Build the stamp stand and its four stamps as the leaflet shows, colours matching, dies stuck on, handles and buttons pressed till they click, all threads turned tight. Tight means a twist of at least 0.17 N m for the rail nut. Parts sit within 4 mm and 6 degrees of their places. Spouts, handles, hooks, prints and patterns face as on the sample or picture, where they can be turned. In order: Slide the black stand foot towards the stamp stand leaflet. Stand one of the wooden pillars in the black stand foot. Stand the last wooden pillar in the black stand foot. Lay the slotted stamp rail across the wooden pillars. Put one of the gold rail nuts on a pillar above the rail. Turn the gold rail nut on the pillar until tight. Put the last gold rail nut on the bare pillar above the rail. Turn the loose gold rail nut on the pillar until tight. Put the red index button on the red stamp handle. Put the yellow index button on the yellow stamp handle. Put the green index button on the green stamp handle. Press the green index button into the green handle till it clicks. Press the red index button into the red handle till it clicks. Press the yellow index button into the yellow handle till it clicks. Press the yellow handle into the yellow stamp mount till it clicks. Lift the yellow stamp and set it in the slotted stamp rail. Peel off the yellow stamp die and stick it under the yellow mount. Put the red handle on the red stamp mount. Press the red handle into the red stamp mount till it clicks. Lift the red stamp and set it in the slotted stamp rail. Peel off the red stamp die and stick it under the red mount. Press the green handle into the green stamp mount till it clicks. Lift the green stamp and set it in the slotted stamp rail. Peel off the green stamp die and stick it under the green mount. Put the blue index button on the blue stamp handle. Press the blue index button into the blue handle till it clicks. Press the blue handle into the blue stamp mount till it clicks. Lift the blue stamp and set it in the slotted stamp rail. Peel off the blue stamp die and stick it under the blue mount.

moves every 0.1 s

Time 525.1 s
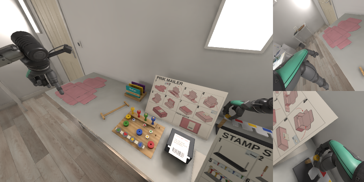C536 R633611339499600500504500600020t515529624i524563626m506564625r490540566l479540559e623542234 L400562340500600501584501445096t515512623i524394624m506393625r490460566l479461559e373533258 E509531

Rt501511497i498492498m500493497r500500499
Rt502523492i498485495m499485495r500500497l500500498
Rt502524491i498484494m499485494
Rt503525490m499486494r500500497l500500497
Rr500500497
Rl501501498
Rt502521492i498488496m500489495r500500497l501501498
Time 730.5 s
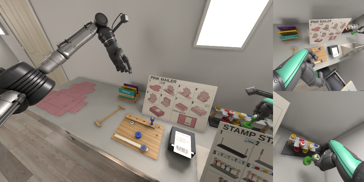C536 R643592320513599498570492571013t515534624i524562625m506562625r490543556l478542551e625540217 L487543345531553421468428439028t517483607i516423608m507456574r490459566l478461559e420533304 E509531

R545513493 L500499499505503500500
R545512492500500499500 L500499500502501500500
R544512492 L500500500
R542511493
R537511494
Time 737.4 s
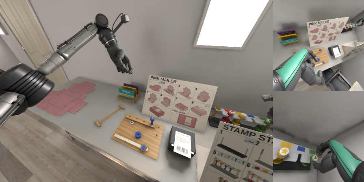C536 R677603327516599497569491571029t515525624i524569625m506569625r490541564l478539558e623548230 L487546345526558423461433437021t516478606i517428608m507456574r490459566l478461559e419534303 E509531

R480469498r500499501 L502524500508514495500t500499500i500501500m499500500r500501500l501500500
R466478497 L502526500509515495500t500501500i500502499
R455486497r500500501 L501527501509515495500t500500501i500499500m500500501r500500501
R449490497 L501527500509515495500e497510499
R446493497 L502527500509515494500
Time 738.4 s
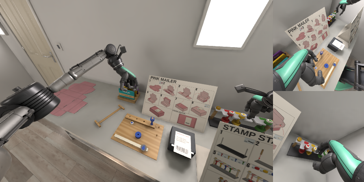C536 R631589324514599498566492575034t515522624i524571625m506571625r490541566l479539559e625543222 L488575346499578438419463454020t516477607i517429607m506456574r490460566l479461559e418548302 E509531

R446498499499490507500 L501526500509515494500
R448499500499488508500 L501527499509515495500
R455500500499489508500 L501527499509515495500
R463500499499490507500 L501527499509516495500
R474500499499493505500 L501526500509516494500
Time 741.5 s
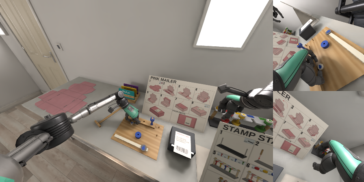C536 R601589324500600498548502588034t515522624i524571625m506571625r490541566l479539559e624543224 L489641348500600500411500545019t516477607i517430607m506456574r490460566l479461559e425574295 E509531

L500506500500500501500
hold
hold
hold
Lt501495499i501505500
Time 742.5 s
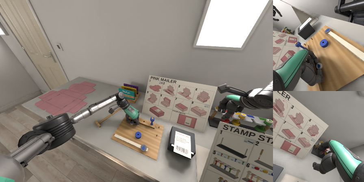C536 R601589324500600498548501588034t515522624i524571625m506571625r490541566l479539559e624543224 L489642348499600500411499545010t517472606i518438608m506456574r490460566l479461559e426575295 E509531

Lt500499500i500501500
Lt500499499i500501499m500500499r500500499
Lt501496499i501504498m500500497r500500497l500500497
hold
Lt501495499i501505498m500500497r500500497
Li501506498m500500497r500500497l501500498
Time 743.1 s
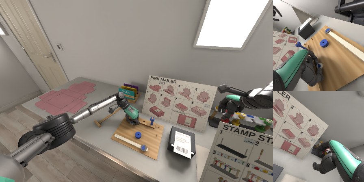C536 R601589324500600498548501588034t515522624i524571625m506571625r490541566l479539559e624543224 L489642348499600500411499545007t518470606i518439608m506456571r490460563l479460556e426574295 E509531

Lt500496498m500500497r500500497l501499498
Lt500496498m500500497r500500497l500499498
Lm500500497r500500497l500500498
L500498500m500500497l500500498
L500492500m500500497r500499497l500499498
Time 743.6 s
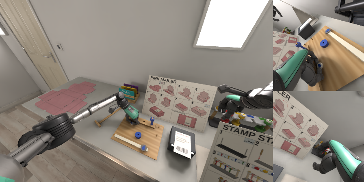C536 R601589324500600498548501588034t515522624i524571625m506571625r490541566l479539559e624543224 L489642348499600500411499545007t518469606i518438608m506456566r491460559l479460553e426574295 E509531

L501482500500499500500
L502474500500497499500m500499498l500499499
L505474499500492499500r499499499l500499499
L509481498500487500500
L511488498500483500500
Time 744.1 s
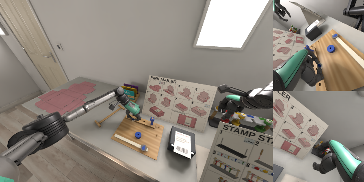C536 R601589324500600498548501588034t515522624i524571625m506571625r490541566l479539559e624543224 L492631348499600500405499532007t518469607i518439608m506455563r490458556l478458551e420572295 E509531

L512491498500482499500i501507497r500498499
L512492498500482499500
L512492499500481499500e489498497
L513492498500481500500
L512492498500481500500
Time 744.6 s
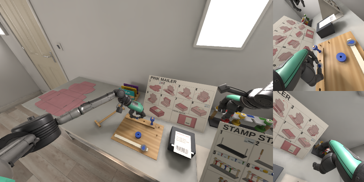C536 R601589324500600498548502588034t515522624i524571625m506571625r490541566l479539559e624543224 L498627347500600500400500499007t518469607i518439608m506455563r490457556l478458551e415572292 E509531

L513492498500482499500
L512493498500482500500
L512493498500481500500
L513492498500481499500
L513492498500481499500
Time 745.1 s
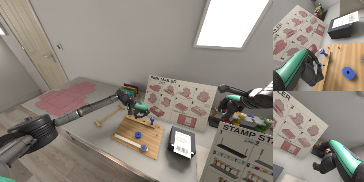C536 R601589324500600498548501588034t515522624i524571625m506571625r490541566l479539559e624543224 L505623346501600500406501466007t518469607i518439608m506455563r490457556l478458551e413572292 E509531

L513492498500481500500
L513492498500481500500
L513492498500482500500
L512492498500482500500
L512492498500481500500
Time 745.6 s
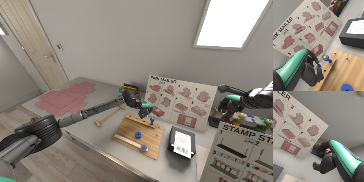C536 R601589324500600498548501588034t515522624i524571625m506571625r490541566l479539559e624543224 L511619345501600500423501437007t518469607i518439608m506455563r490457556l478458551e416573292 E509531

L513492498500481499500
L513493498500481499500
L513492498500481500500e516502505
L513491498500481500500
L511492498500483500500
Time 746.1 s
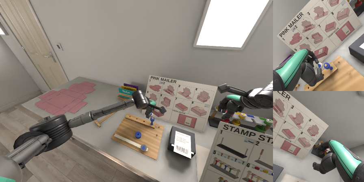C536 R601589324500600498548502588034t515522624i524571625m506571625r490541566l479539559e624543224 L518614344502600501449501414007t518469607i518439608m506455563r490457556l478458551e423575294 E509531

L510494498500485500500
L508496499500489500500
L505497499500493500500
L502498499500496500500
hold
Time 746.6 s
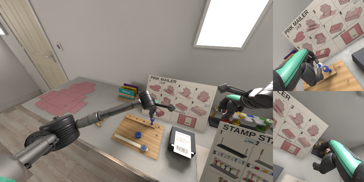C536 R601589324500600498548501588034t515522624i524571625m506571625r490541566l479539559e624543224 L521613344502600501462501407007t518469607i518439608m506455563r490457556l478458551e430576295 E509531

hold
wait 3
L500504500500500501500
L499509500
L499516500499500502500
L498520501499499502500
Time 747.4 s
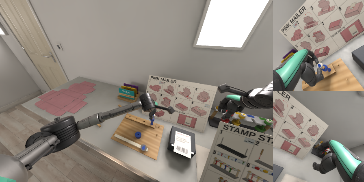C536 R601589324500600498548501588034t515522624i524571625m506571625r490541566l479539559e624543224 L521618344500600500462500407007t518469607i518439608m506455563r490457556l478458551e430577295 E509531

L499518500
L500513500
L500510500
L500507500
hold
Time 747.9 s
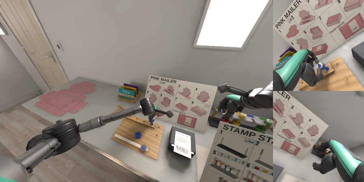C536 R601589324500600498548501588034t515522624i524571625m506571625r490541566l479539559e624543224 L521623344499600500463500407007t518469606i518439608m506455563r490457556l478458551e431579293 E509531

L499501500
L499501500499500501500
L500501500t499497498i501507496
L500501500500500500500
hold
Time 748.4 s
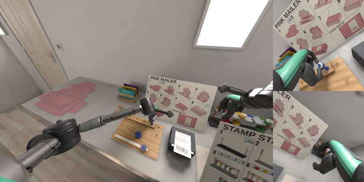C536 R601589324500600498548501588034t515522624i524571625m506571625r490541566l479539559e624543224 L520623344499600499463499407007t517469606i518438608m506455563r490457556l478458551e431579293 E509531

hold
hold
Lt500499499i501504498
L500500500t501500500i500501500
Lt500501500i500499500
Lt500502500i500498500
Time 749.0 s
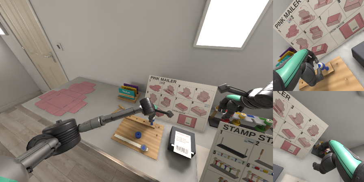C536 R601589324500600498548501588034t515522624i524571625m506571625r490541566l479539559e624543224 L521623344499600499463499407008t518470606i518437608m506455563r490457556l478458551e431579293 E509531

Lt500503500i500498500
Lt500504500i500497500
Lt499503500i499497500
Li499497499m500501505r500502504l501502503
L500498500m500502507r500501504l500501503
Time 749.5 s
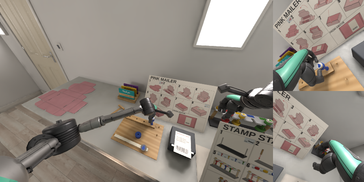C536 R601589324500600498548501588034t515522624i524571625m506571625r490541566l479539559e624543224 L520623344499600499463499407014t517474606i517433608m506456566r490458558l479459553e431580293 E509531

L500494500i500499500m500501507r500502507l500502505
L500491500t501497500i500503500m500500507r500501507l500502506
L501493501t501495500i501505500
L503497501i501505500
Li500505500
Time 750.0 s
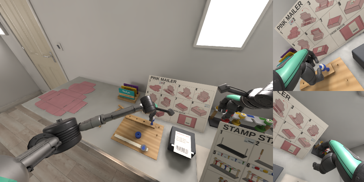C536 R601589324500600498548501588034t515522624i524571625m506571625r490541566l479539559e624543224 L521621344499600499463499407007t518470606i518438608m506457574r490459566l478461559e431579294 E509531

Lt500498500i500505500
Lt500498500i501505500
Lt500497500i501505500
Lt500497500i501505500
Lt500497500i500505500
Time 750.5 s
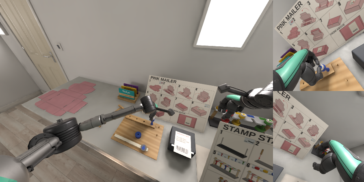C536 R601589324500600498548501588034t515522624i524571625m506571625r490541566l479539559e624543224 L521621344499600500463499407000t518466606i519445608m506457574r490459566l478461559e432579294 E509531

Lt500497500i500505500
Lt500497500
Lt500497500
Lt500496500
Lt500496500
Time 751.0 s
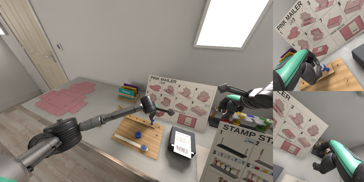C536 R601589324500600498548501588034t515522624i524571625m506571625r490541566l479539559e624543224 L521621344499600500463499407000t517461607i519449608m506457574r490459566l478461559e432579294 E509531

Lt500495500
Lt500498498i500502498m500500499
Lt501498498i501503498m500500497r500500498l501499498
Lr500500497
L500501500t500498499m500500497r500500497l501500497
L500504500t500498499m500500497r500500497l500500498
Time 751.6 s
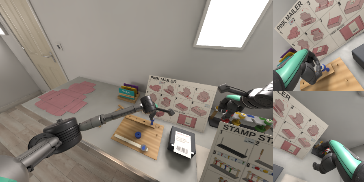C536 R601589324500600498548501588034t515522624i524571625m506571625r490541566l479539559e624543224 L521621344499600500463499407000t518460606i520449608m507457571r490459563l479461557e432579294 E509531

L500507500l500499498e499500500
L500510500m500500498l500499499e499500499
L499512500t501493496i501507496
L499515499500500500500t503481488i503517488
L499517499t506473479i506524479m500499498r500499498l500500499
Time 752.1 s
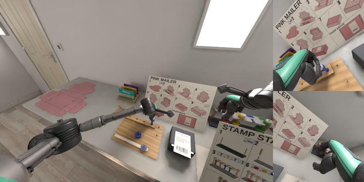C536 R601589324500600499548501588034t515522624i524571625m506571625r490541566l479539559e625543225 L522623345500600501463501407000t517460605i520450606m507457568r490459561l479460555e432579294 E509531

L498516499t506471477i506525477m500500497r500499497l500499498
Lm500500497
Lm500500497r500499497l500499498
Ll500499498
Lm500499498
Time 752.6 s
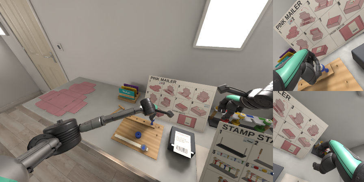C536 R601589324500600499548501588034t515522624i524571625m506571625r490541566l479539559e625543225 L522623345501600501463502407000t517458604i520449606m507456564r490458557l478458552e432579294 E509531

Lr499499499
R500501503 L497515500
R494502504 L497510500l500500499
R486504506499499500500 L497502500
R472507509 L496487500t506473477
R460509512500498500500 L493472500t506474477i506526477
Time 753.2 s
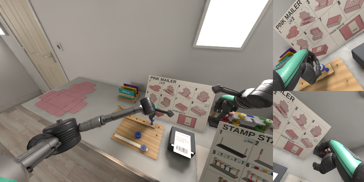C536 R595591325500600498547502588034t515522624i524571625m506571625r490541566l479539559e623546228 L521622344500600500463500407000t517457606i519448607m507455563r489457556l478458551e431579294 E509531

R451510513500497500500 L480467501t504482487i504516487m500500502r500501502l500501501
R447510513500497500500 L466475502t500503499i499494498m500501506r501504504l501502505e470488500
R445511514500497501500e483517540 L454485503t499521502i497477501m500501510r500502508l501503506
R445511515500497501500e480516540 L448491504t498524502i497475501r500501507l501502506
R446511515500497500500e477515539 L445494504t499520501m500500505
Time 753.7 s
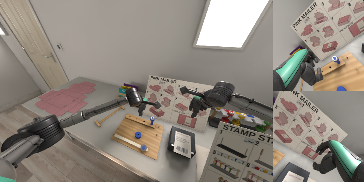C536 R568596333499600498542502591034t515522624i524571625m506571625r490541566l479539559e616555248 L503610346499600500463500407016t516474607i517429608m507456572r490460564l478461557e415573292 E509531

R446512514500497500500 L445494504i499494500r500500502
R446511514500497500500 L445493504l500500502
R446512513500497501500 L445494503r500500501
R446512513500497501500 L445494503t500501500
R447512514500497500500e463509530 L447494504
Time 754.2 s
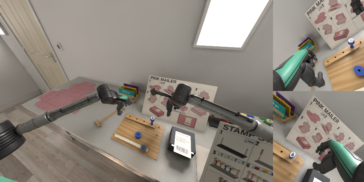C536 R539602340499600497537503593034t515522624i524571625m506571625r490541566l479539559e599563267 L474607348499600500463500407028t516483607i516423608m507456574r490460566l478461560e393566280 E509531

R453513512501498500500e466506525 L453495504
R463514510501498500500 L461496503
R477519506 L473497501
R488522503 L484497501
R496520501 L493498500
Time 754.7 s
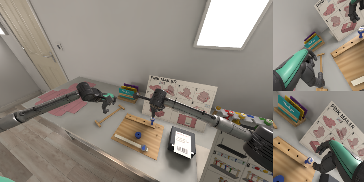C536 R523611345500600497534502594034t515522624i524571625m506571625r490541566l479539559e586567275 L456605349499600500463500407028t516483607i516423608m507456574r490460566l478461560e383558271 E509531

R500515500 L498500500
R501508499
hold
R500499500
hold
hold
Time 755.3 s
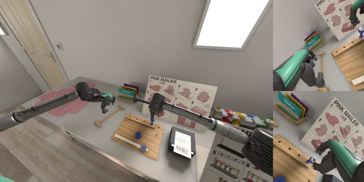C536 R522615345500600498534502594034t515522624i524571625m506571625r490541566l479539559e586569274 L456605349499600500463499407028t516483607i516423608m507456574r490460566l478461560e382558271 E509531

R500500500e502493502
Re504484506
Re505477508
R499500500499499501500e504476508
Re503478507
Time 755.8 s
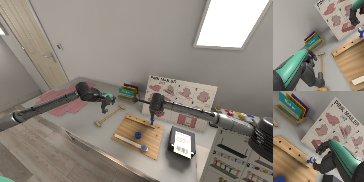C536 R522615345499600497534503594034t515522624i524571625m506571625r490541566l479539559e588561277 L456605349499600500463499407028t516483607i516423608m507456574r490460566l478461560e382558271 E509531

R500500499500500500500
hold
hold
hold
R500503499
R500507497501500499500
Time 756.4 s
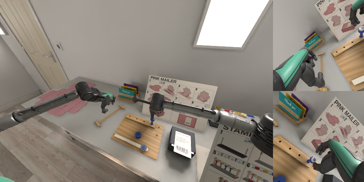C536 R522616345500600498534502594034t515522624i524571625m506571625r490541566l479539559e588558278 L456605349499600500463499407028t516483607i516423608m507456574r490460566l478461560e382558271 E509531

R500511497502500499500
R500511498502500499500
R501510499
R501508499
R500505499
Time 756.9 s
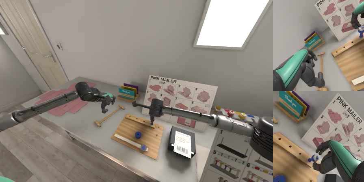C536 R523621344501600500534500594034t515522624i524571625m506571625r490541566l479539559e588560277 L456605349499600500463499407028t516483607i516423608m507456574r490460566l478461560e382558271 E509531

hold
hold
hold
Rt500504501i499496501m500495500
hold
Rt500504500i500495500m500495500
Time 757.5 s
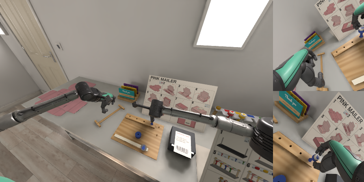C536 R523621344501600500534500594027t515525625i523568626m506567625r490541566l479539559e588561277 L456605349499600500463499407028t516483607i516423608m507456574r490460566l478461560e382558271 E509531

Rt500506500i500493500m500495500
Ri500494500m500495500
Rt500505500i500494500m500495500
Rt500499500i500499500m500495500
Ri500499499m500494500
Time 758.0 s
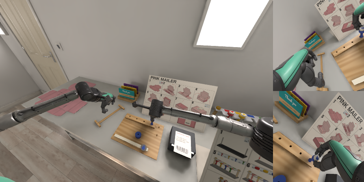C536 R523621344501600500534500594019t515528625i524563626m506560626r490541566l479539559e588560277 L456605349499600500463499407028t516483607i516423608m507456574r490460566l478461560e382558271 E509531

Rt500508498i499494498m500498499
Rt501518495i499491497m500497497r500500497l500500498
Rt501520494i499491498m500496497
R500500500t502517495m499494497r500500497l501500497
Ri498490497m499492497r500500497
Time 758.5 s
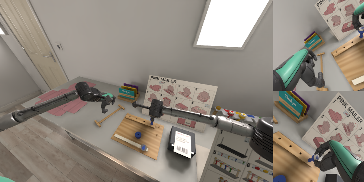C536 R523621344501600500534500594014t514532624i525562626m506560625r490540563l479540556e588560277 L456605349499600500463499407028t516483607i516423608m507456574r490460566l478461560e382558271 E509531

Ri497489496l501501498
Rt503516495r500500497l500500498
Rt504516495i498489496l500500498
Rt504517495r500501497l500500498
R500497500i498488496l500501498
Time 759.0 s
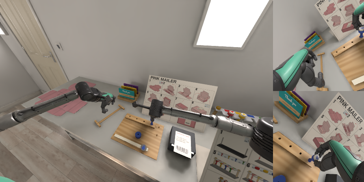C536 R523621344501600500534500594014t514531624i525561626m506560625r490541559l478540553e588560277 L456605349499600500463499407028t516483607i516423608m507456574r490460566l478461560e382558271 E509531

R500492500t503518494m500493496r500501498l500501498
R499483499r500501498e501490502
R496473496t503519494l500501499
R488470490t504519494i497487496m500493497r500501499l500501499
R477475481500501499500
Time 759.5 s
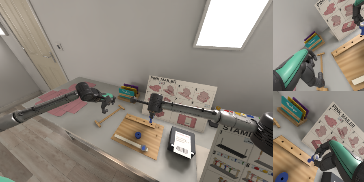C536 R519611341501600500534500594013t515532624i524562626m506559625r490542556l478542551e588557278 L456605349499600500463499407028t516483607i516423608m507456574r490460566l478461560e382558271 E509531

R468480474t504520493i497486495m500492496r500501499
R464483471500502499500e478497512
R465486472e476498512
R470489476500501500500e478499510
R478492482500501500500
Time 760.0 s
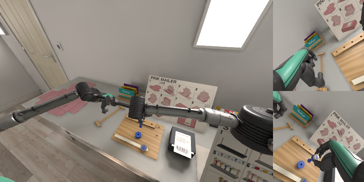C536 R502603327502600501536498593013t515532624i524561626m506559625r490543556l478542551e577556284 L456605349499600500463499407028t516483607i516423608m507456574r490460566l478461560e382558271 E509531

R486494488 L500499500
R492497493
hold
hold
hold
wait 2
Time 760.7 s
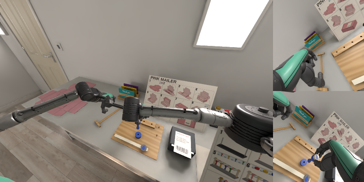C536 R499602325502600501537498593013t515532624i524561626m506559625r490543556l478542551e573556285 L456605349499600500463499407028t516483607i516423608m507456574r490460566l478461560e382558271 E509531

R500506500501500500500
R500514500
R500525500502500499500
R500531500503500499500
R500527500
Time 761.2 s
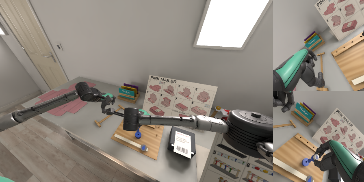C536 R499613325503600504537495593013t515532624i524561626m506559625r490543556l478542551e573560284 L456605349499600500463499407028t516483607i516423608m507456574r490460566l478461560e382558271 E509531

R500517500502500500500i497485494m500493497
R500508500e499500500
hold
hold
hold
hold
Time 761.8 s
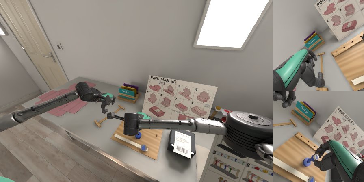C536 R499616325503600505537494593013t515532624i523561626m506559625r490543556l478542551e573561284 L456605349499600500463499407028t516483607i516423608m507456574r490460566l478461560e382558271 E509531

R500492500
R500484500
R501474500499500499500
R501469500499500498500
R500473500
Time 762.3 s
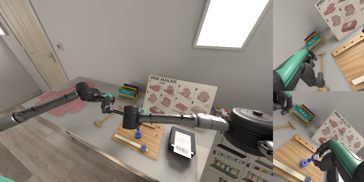C536 R500607326504600505537494593013t515532624i523561626m506559625r490543556l478542551e573558285 L456605349499600500463499407028t516483607i516423608m507456574r490460566l478461560e382558271 E509531

R500482500499500499500
R500491500
hold
hold
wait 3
R500506500e500499500
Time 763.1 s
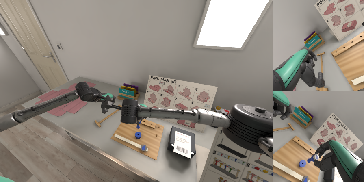C536 R500602325505600504537495593013t515532624i523561626m506559625r490543556l478542551e572556285 L456605349499600500463499407028t516483607i516423608m507456574r490460566l478461560e382558271 E509531

R500515500e499503500
R500525500e498509498
R499531500500500499500e497513497
R499526500e497510498
R499518499
